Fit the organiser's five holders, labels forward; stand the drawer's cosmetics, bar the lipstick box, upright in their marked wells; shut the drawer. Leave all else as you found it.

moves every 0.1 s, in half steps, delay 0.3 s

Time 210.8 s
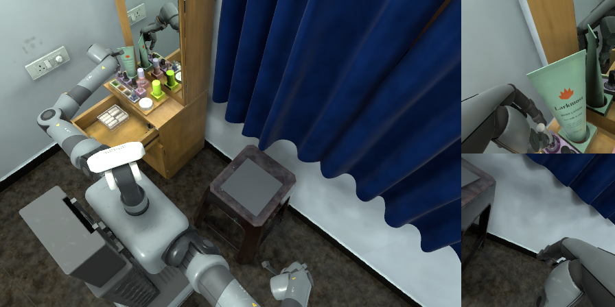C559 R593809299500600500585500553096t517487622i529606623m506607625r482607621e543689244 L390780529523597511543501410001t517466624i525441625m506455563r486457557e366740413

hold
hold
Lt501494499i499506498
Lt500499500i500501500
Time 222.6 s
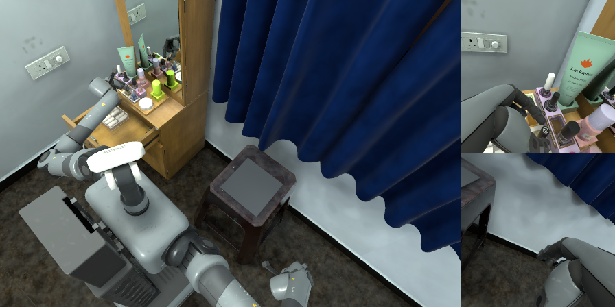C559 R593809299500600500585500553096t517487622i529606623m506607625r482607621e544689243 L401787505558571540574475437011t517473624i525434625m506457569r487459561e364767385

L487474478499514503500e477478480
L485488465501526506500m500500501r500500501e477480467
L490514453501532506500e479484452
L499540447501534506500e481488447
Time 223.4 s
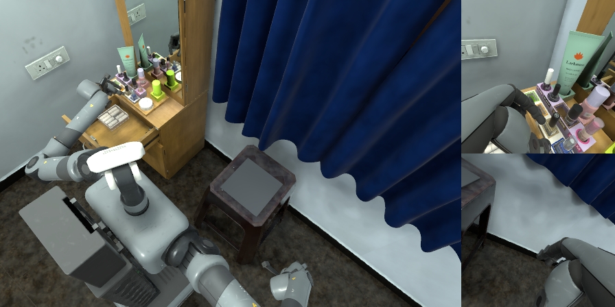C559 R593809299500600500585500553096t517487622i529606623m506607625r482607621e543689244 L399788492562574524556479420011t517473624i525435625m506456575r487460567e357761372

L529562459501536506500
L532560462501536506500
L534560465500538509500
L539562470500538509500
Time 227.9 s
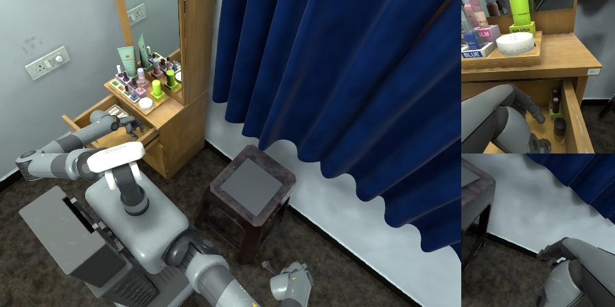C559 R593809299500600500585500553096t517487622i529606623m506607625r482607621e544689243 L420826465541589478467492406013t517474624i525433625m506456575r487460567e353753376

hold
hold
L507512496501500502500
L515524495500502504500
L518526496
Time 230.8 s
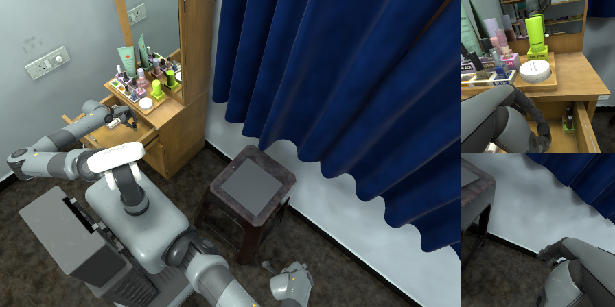C559 R593809299500600500585500553096t517487622i529606623m506607625r482607621e544689244 L411811470541590484474494403005t516469623i525439625m506456567r487459558e350747374

L456438569500480500500
L460440573500480500500
L468442580503480501500
L479444584503480501500
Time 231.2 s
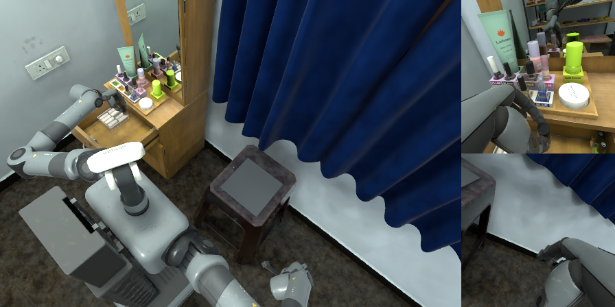C559 R593809299500600500585500553096t517487622i529606623m506607625r482607621e543689244 L400795483543590491489495401006t516469623i525439625m506456564r487458557e351747376

L499450583502480499500e516470568
L518460582502482499500
L542480568503486501500
L559500551503488501500
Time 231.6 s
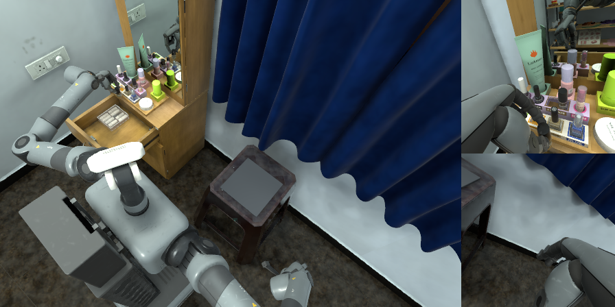C559 R593809299500600500585500553096t517487622i529606623m506607625r482607621e543689244 L392781503544590499506496400006t516469623i525439625m506455564r487458557e353741392

L555512531
L543516515
L524512504
hold
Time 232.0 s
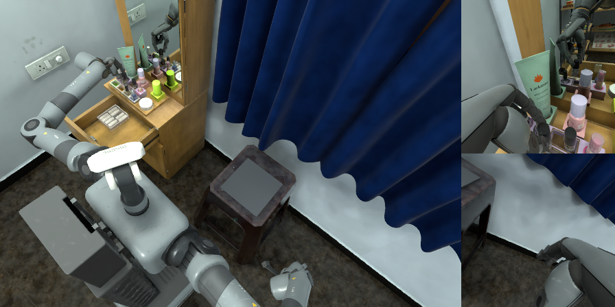C559 R593809299500600500585500553096t517487622i529606623m506607625r482607621e543689243 L400778515544590504515496401006t516469623i525439625m506455564r487458557e358738402

hold
Lt503492498i499509497m500500499r500499499
hold
L498500501499500498500
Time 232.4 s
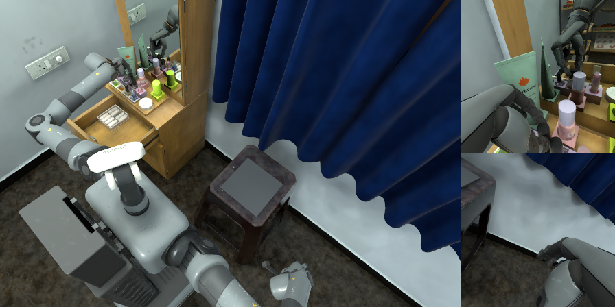C559 R593809299500600500585500553096t517487622i529606623m506607625r482607621e543689243 L406780518544590505516497401006t516469623i525439625m506455564r487458557e359738405

L494498501496500495500
L491500500495500494500
L494504501496500495500
L498510501
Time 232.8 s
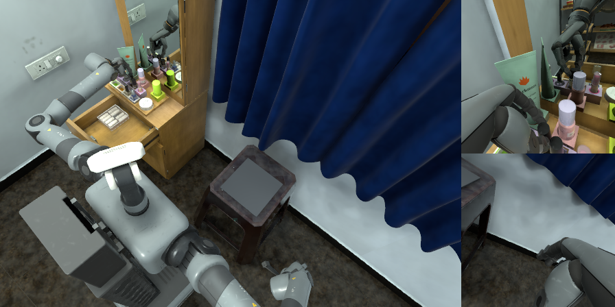C559 R593809299500600500585500553096t517487622i529606623m506607625r482607621e543689244 L406780518544589504516497401006t516470624i525439625m506455563r486457556e359738404

L500512500
L500514500
L500516500
L500514500e499498498
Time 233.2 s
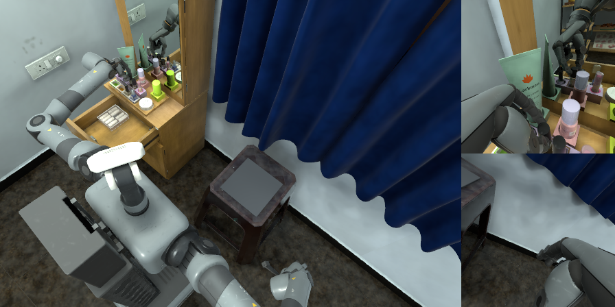C559 R593809299500600500585500553096t517487622i529606623m506607625r482607621e543689244 L404781518547588502516493402006t517470624i525439625m506455563r486457556e360739405

L499508498
hold
L500500500
hold
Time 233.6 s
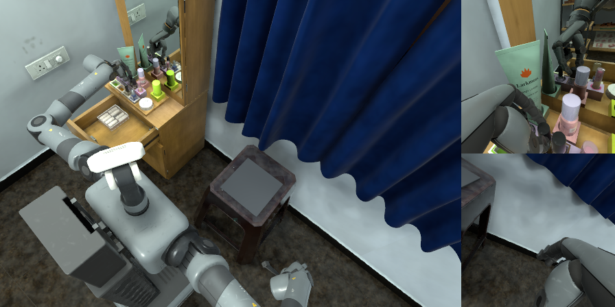C559 R593809299500600500585500553096t517487622i529606623m506607625r482607621e543689244 L404784518547588502516493402006t517470624i525439625m506455563r486457556e360739405

Lt502495499i500505498
Lt500499500i500501500
Lt500501500i500499500
Lt500501500i500499500
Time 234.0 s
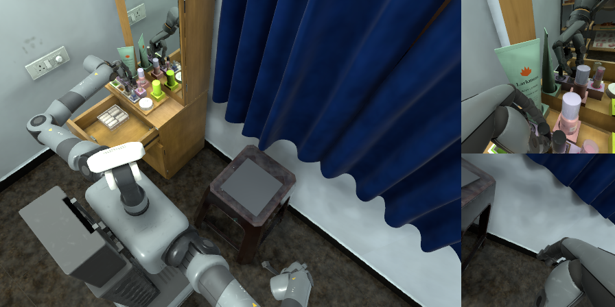C559 R593809299500600500585500553096t517487622i529606623m506607625r482607621e543689243 L404784518547588502516493402006t517470624i525439625m506455563r486457556e360739405

Lt500502500i500498500
Lt500503500i500498500
Lt500506500i501494500m500501503r500501502
Lt500504500m500501507r500501505
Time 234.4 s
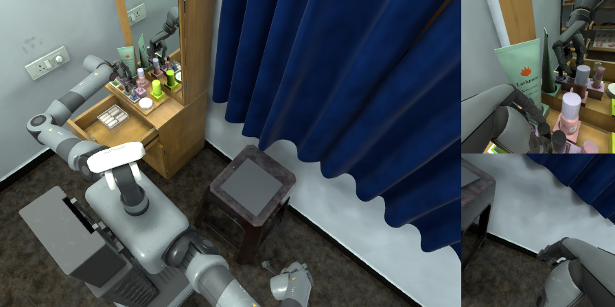C559 R593809299500600500585500553096t517487622i529606623m506607625r482607621e543689243 L404784518547588502516493402009t517471624i525437625m506455563r486457556e360739405

Lt500502500m500502507r500501505
Li500499500m500500507r500501505
L498494501m500499505r500501505
L492478502m500499504r500501505
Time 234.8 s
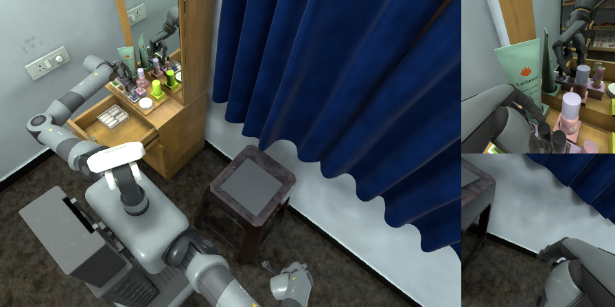C559 R593809299500600500585500553096t517487622i529606623m506607625r482607621e543689243 L404784518547588502516493402015t516476624i525433625m506456566r487458558e360739405

L486462494r500501504
L476454469499502494500
L474462442498506487500
L479490417497508484500
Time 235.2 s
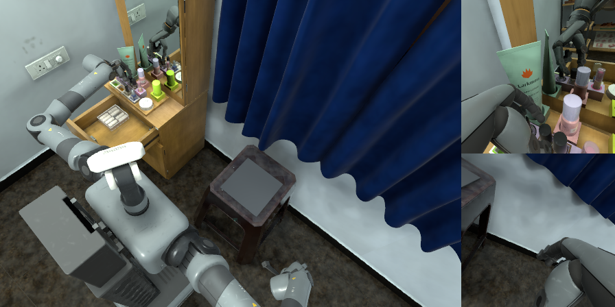C559 R593809299500600500585500553096t517487622i529606623m506607625r482607621e543689243 L403781518547588502516493402016t516476624i525431625m506456574r487459565e359738404

L493518403496510482500e473534418
L503542403496510482500
L511558410496510482500
L515572421496510482500
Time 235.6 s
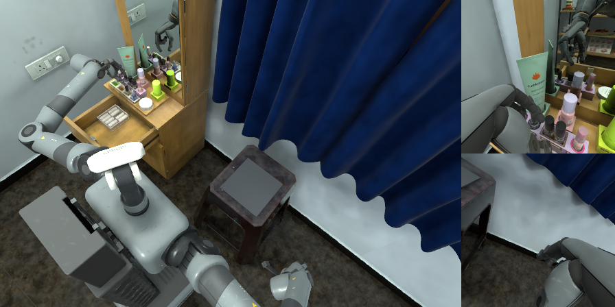C559 R593809299500600500585500553096t517487622i529606623m506607625r482607621e543689243 L399776503555583499512491401016t516476624i525432625m506456574r487460567e353744389

L517582431496508482500
L523590442494508483500
L525594452495508485500
L532598464497506488500e517536480
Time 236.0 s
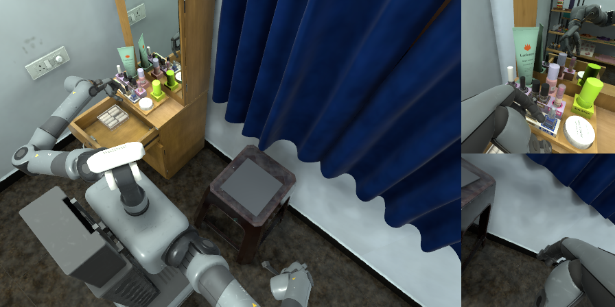C559 R593809299500600500585500553096t517487622i529606623m506607625r482607621e543689244 L402789485565575493503487401016t516476624i525432625m506456575r487460567e353753373

L539596474499504494500
L548588485
L557574494
L553554499500498500500
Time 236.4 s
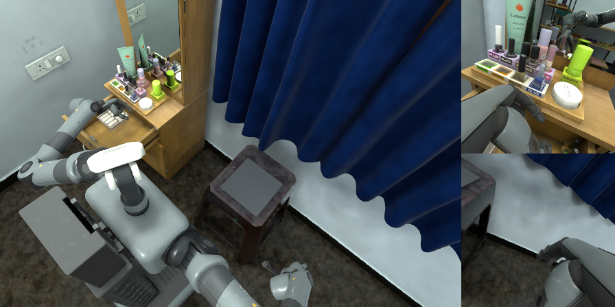C559 R593809299500600500585500553096t517487622i529606623m506607625r482607621e543689244 L409810475572568487497484401016t516476624i525432625m506456575r487460567e357762369

L543532501
L522514500500500500500
hold
hold
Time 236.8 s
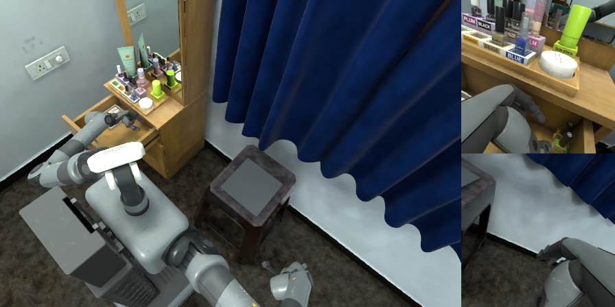C559 R593809299500600500585500553096t517487622i529606623m506607625r482607621e543689243 L419823473573568487497484401016t516476624i525432625m506456575r487460567e361767371

hold
hold
L512504497t500498500i500502500
L523510493499500503500
L529512495
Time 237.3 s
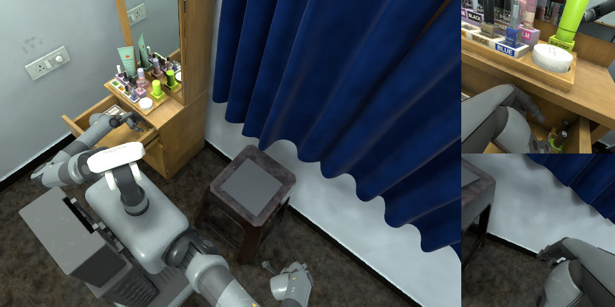C559 R593809299500600500585500553096t517487622i529606623m506607625r482607621e543689243 L422825473573567487496484401016t516476624i525432625m506456575r487460567e361768371

L529510495
L525510497
L521508498
L511504499
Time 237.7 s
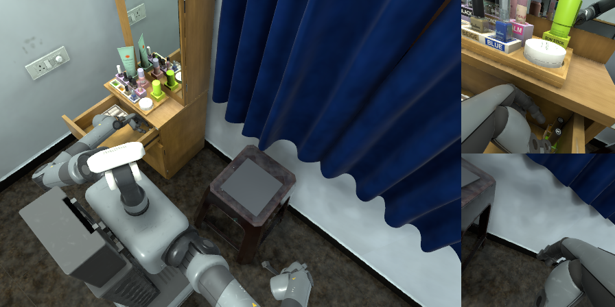C559 R593809299500600500585500553096t517487622i529606623m506607625r482607621e543689244 L427827472572568486497484401013t517474624i525433625m506456575r487460567e363770371

hold
hold
L501500497t500497500i499504500
Lt500495500i499506500
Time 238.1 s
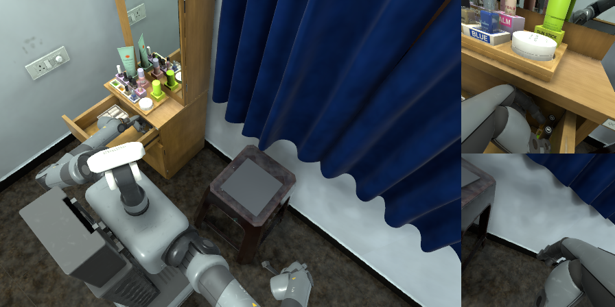C559 R593809299500600500585500553096t517487622i529606623m506607625r482607621e543689244 L430829472572568487497484401013t517474624i525433625m506456575r487460567e364771372

L498500496t500495500i499507500
L498500496t500495500i499507500
Lt500495500i500502499
Lt500495500
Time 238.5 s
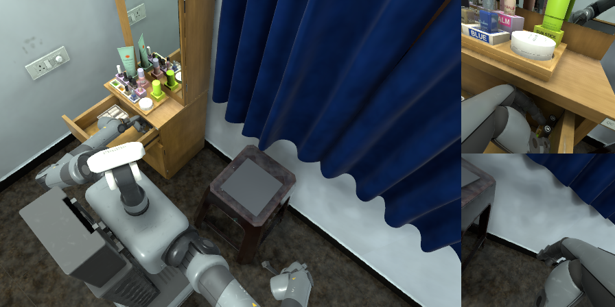C559 R593809299500600500585500553096t517487622i529606623m506607625r482607621e543689244 L430829471572568487497484401007t517470624i525438626m506456575r487460567e364771371

L501500497498502501500t500495500
L499498498t500497499i499508499r500500499
L487492497t501494497i499512497m500500497r500500497
L473484495t501495498
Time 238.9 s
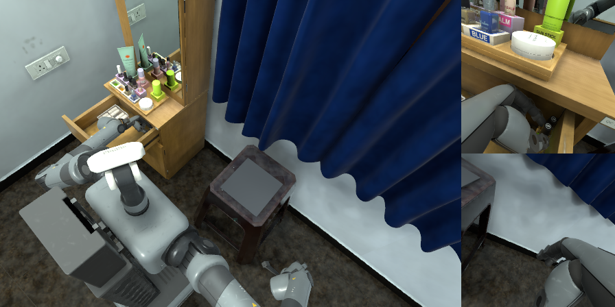C559 R593809299500600500585500553096t517487622i529606623m506607625r482607621e543689243 L430829471572568486497484401003t517466624i525438625m506456575r487460567e364771371

L457470499t501493498m500500497r500500497
L440460505t502492498m500500497r500500497
L431450518502502499500m500500497r500500497
L429442528502504499500m500500497r500500497
